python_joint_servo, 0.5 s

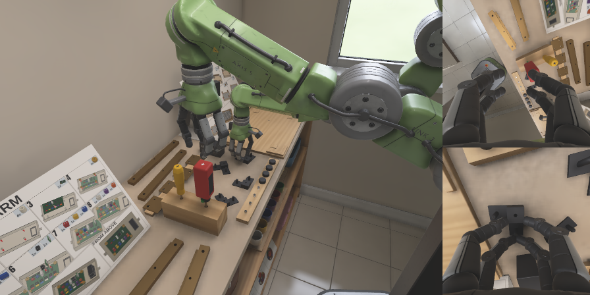R joints 25 11 52 27 36 -110 -46, 541 -415 22, 0 0 -100, 56 83 0, 22, tips 18 -19 146, 18 19 146, -18 5 146, -18 -5 146. L joints -21 57 44 15 113 156 -94, 634 -19 336, 0 0 -100, 66 -75 0, 39, tips 18 27 147, 18 -27 147, -18 -27 147, -18 27 147. Torso joints 789. Base. Camera 562 492 676, 5 -83 -56, -100 -4 -3
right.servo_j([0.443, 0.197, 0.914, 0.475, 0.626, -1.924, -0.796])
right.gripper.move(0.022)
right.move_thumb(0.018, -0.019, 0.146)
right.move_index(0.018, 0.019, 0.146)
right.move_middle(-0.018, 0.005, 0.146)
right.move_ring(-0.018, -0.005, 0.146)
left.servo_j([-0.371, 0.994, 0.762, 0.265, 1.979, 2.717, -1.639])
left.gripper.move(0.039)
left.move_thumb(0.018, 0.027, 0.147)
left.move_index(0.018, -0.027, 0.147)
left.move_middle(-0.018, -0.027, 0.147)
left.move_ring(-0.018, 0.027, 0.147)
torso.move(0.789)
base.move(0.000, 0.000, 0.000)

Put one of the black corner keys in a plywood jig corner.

right.servo_j([0.444, 0.176, 0.982, 0.473, 0.659, -1.989, -0.764])
right.gripper.move(0.007)
right.move_thumb(0.018, -0.001, 0.139)
right.move_index(0.018, -0.007, 0.134)
right.move_middle(-0.018, -0.021, 0.131)
right.move_ring(-0.018, 0.021, 0.131)
left.servo_j([-0.371, 0.993, 0.764, 0.265, 1.979, 2.717, -1.639])
left.move_index(0.018, -0.028, 0.147)
left.move_middle(-0.018, -0.028, 0.147)
left.move_ring(-0.018, 0.028, 0.147)
